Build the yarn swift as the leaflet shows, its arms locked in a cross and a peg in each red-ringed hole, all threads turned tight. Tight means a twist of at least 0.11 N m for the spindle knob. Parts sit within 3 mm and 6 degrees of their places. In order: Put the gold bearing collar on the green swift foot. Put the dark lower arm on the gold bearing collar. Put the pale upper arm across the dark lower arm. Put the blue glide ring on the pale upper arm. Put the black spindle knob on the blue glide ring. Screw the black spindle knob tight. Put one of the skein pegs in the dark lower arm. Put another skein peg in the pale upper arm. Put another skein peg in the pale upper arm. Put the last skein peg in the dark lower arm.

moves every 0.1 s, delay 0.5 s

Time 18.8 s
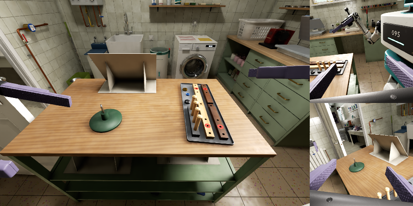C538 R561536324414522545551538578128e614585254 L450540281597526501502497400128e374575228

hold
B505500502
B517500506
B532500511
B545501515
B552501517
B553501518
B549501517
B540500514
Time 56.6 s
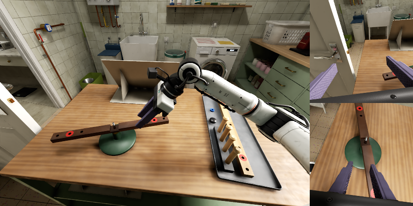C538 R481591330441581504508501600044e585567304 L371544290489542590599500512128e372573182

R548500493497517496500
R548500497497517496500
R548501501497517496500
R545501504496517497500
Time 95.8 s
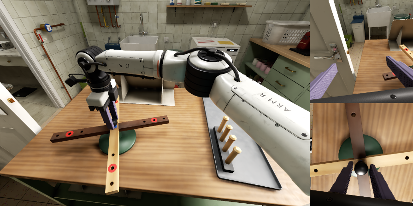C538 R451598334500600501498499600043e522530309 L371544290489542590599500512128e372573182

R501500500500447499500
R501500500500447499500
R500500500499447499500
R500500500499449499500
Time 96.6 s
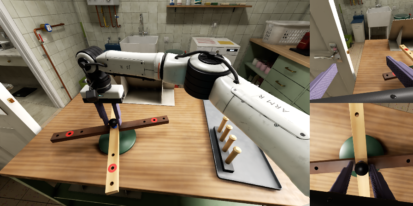C538 R451598333500600500400500503043e523531310 L371544290489542590599500512128e372573183

hold
R500500500500500500460
R500500500500500500460
R500500500500501500460
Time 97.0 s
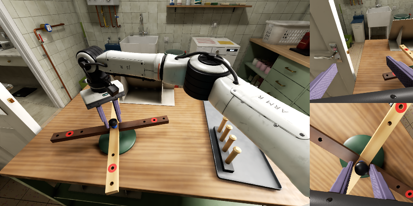C538 R451598333500600500421500438043e523532310 L371544290489542590599500512128e372573183

R500500500500501500467
R500500500500502500500
R500500500500513500500
R500500500500526500500
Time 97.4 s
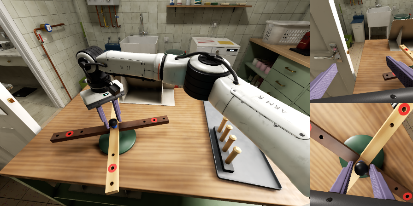C538 R451598333500600500423500436040e523532310 L371544290489542590599500512128e372573183

R500500500500539500500e500495499
R500500500500549500500
R500500500500553500500
R500500500501553500500
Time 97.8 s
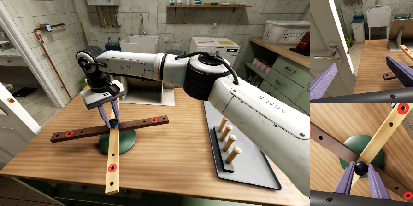C538 R451598333500600500420500440032e523532310 L371544290489542590599500512128e372573183

R500500501501553501500
R500500501501553501500
R500500501501553501500
R500500501501553501500
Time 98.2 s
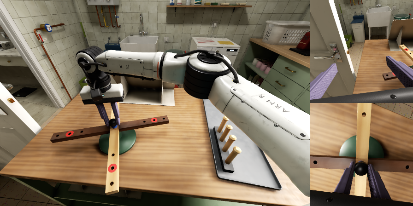C538 R451598333500600500400500499032e522531309 L371544290489542590599500512128e372573183

R500500501501554501500
R500500501501554501500
R500500501501553500500
R500500501502553500500
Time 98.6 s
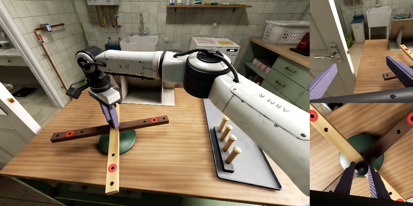C538 R451598333500600500430501572032e522530309 L371544290489542590599500512128e372573183

R501500501502553500500
R501500501501553500500
R501500501501553500500
R501500500501553499500
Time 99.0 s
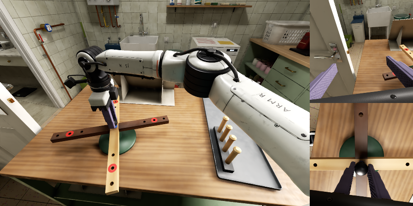C538 R451598333500600499505501600032e522530309 L371544290489542590599500512128e372573183

R501500500501554499500
R501500500501554500500
R501500500501553499500e497494498
R501500500500553499500
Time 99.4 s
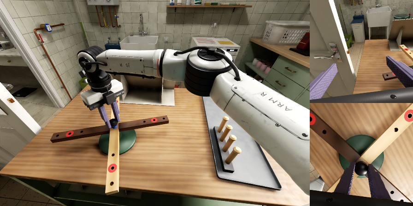C538 R451598334499600499576501566032e522529309 L371544290489542590599500512128e372573183

R501500500500553500500
R501500500500553500500
R501500500500554500500
R500500500500552500500
